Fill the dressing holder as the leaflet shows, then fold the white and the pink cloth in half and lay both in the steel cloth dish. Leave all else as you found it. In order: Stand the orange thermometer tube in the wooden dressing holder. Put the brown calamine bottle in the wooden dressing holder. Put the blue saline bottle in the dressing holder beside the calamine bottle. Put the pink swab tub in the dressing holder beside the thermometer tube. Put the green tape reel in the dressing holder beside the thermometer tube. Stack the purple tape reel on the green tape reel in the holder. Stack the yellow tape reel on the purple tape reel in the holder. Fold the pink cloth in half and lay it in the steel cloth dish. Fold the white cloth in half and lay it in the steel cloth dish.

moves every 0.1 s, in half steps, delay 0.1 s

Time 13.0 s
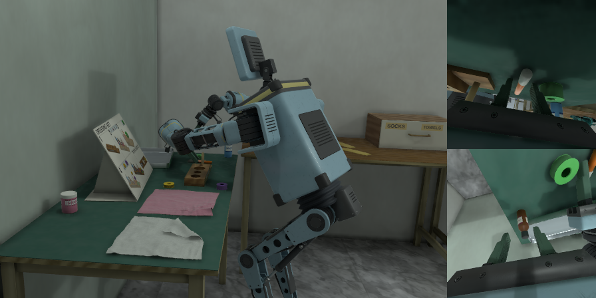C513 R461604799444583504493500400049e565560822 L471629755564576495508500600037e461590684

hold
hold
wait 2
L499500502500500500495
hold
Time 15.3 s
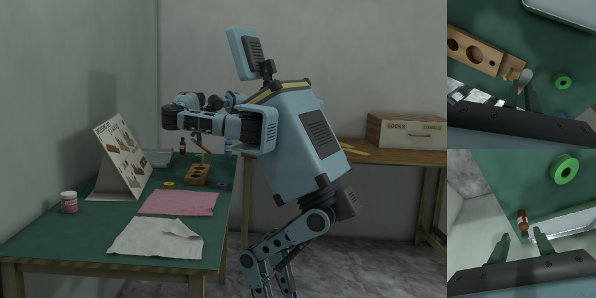C513 R461604799444583504493500400049e565560822 L474603738505599490486510598014e450560671

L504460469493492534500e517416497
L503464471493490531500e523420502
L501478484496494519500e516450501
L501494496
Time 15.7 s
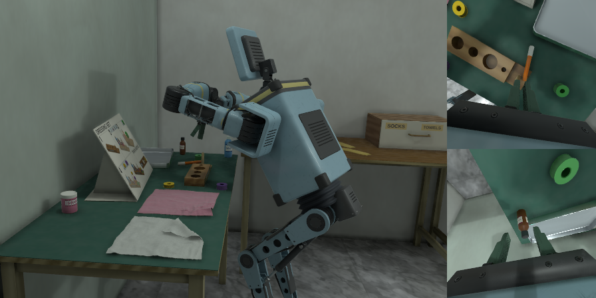C513 R461603799444583504493500400049e565560822 L475594732480597485476510597008e453541670

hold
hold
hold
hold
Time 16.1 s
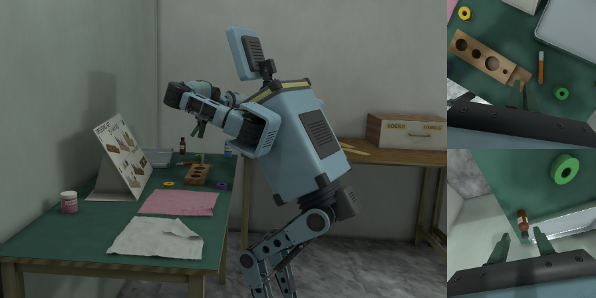C513 R461604799444583504493500400049e565560822 L475594731478596484475510596008e454539670

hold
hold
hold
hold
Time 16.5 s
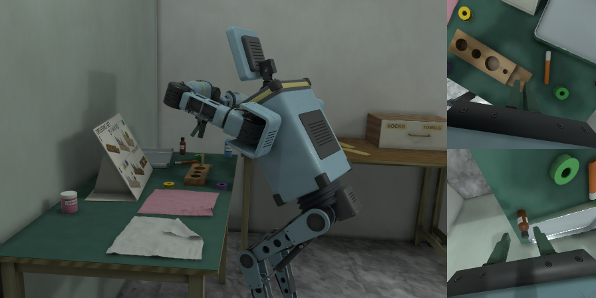C513 R461604799444583504493500400049e565560822 L475594731478596484475510596008e454539670

hold
L493508503503498495500
L485516507505496489500
L478524511508494481500
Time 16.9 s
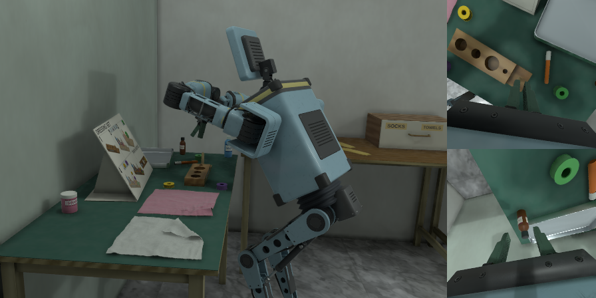C513 R461604799444583504493500400049e565560822 L474594731479597485475509596008e453540670

L474530516511492476505
L470534518514492473500
L468536519515492471508
L469536520515492471500
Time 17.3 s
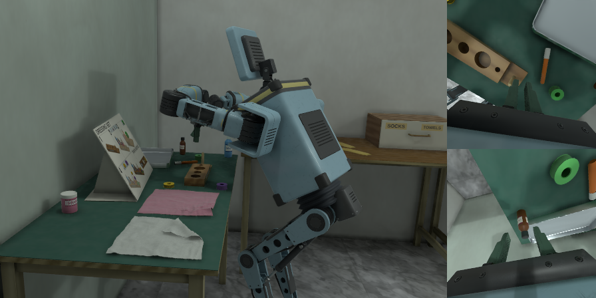C513 R461604799444583504493500400049e565560822 L469600735496600492471506596013e449548665

L469536520515490471507
L469534520515490471500
L469534520515492471507e493540483
L468534519515492471500
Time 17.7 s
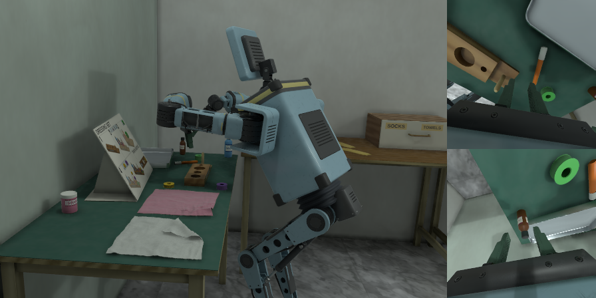C513 R461604799444583504493500400049e565560822 L462608739518598504466503594029e446559660

L468532519515490471500
L469530517514490473500
L471528517511492476500
L478522514510494482500
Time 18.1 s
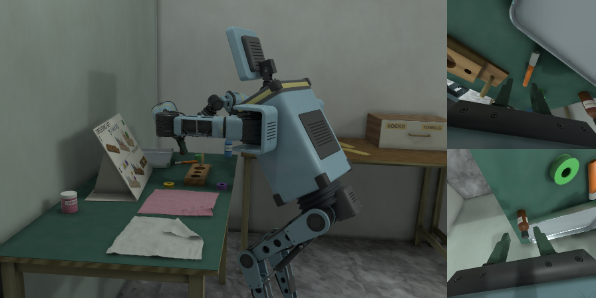C513 R461604799444583504493500400049e565560822 L455615743538591516460501592036e446568658

L486514510507496490500
L495504504503498495500
L499500502
hold
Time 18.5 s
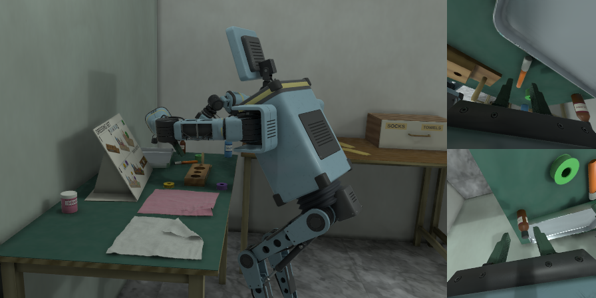C513 R461604799444583504493500400049e565560822 L451618745546586522458500591036e446573659

hold
hold
L505514503
L508528506
L512542508
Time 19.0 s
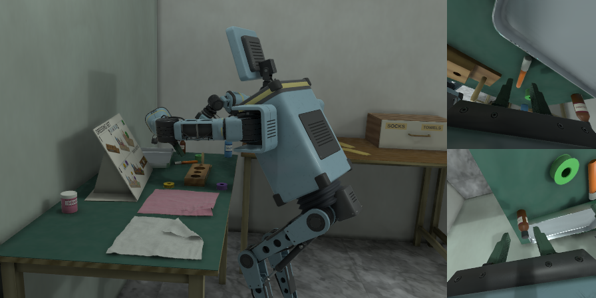C513 R461604799444583504493500400049e565560822 L452619745546586522457500590036e446573659

L514544507e503518509
L513540506e504514505
L508526503e502510504
L504514501
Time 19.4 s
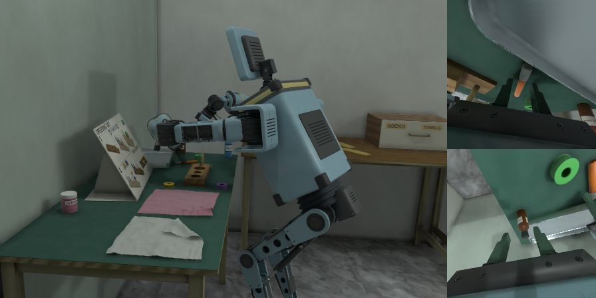C513 R461604799444583504493500400049e565560822 L454628747546586522458500591036e447577661

hold
L500502500500500500503
L500502500500500500473
hold
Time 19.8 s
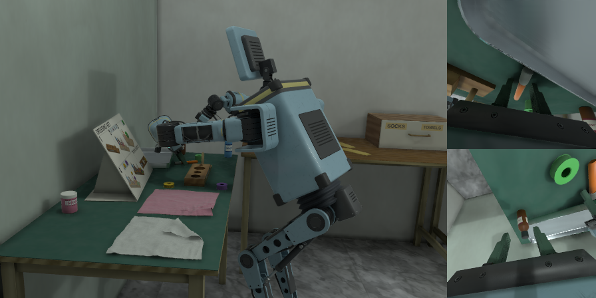C513 R461604799444583504493500400049e565560822 L455630747546586522457500591037e447578661

hold
hold
hold
hold
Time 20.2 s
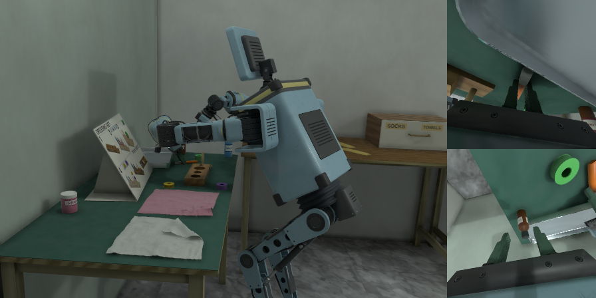C513 R461604799444583504493500400049e565560822 L454630747546586522457499590014e447578661

L500502500498500499494
hold
hold
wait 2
L501480498
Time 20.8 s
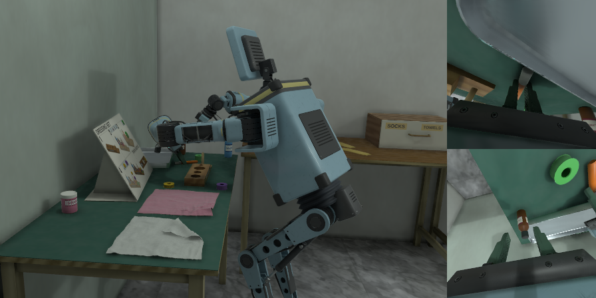C513 R461604799444583504493500400049e565560822 L455630747547586522457500590014e447578661

L502456497499500502500
L506434492496500512500
L511428484490500522500e492438490
L516436477485500529500e495430497
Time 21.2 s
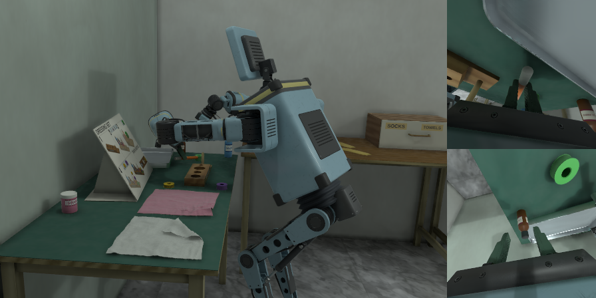C513 R461604799444583504493500400049e565560822 L455622746543588521457500590014e446574660

L515452474483500532500
L517460473484502533500
L518464474484502533500
L518464474483500532500
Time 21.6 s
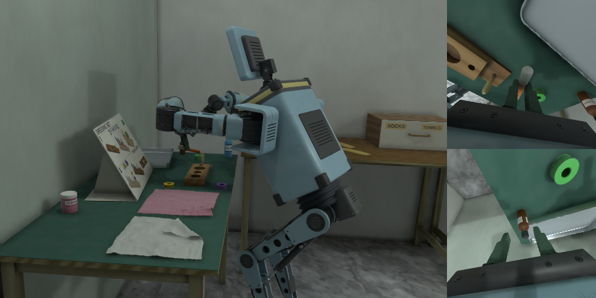C513 R461604799444583504493500400049e565560822 L459610741521597510457500590014e446560659

L518462474483500532500
L517462473484500533500
L517462473484500533500
L518462474482500534500e520446524
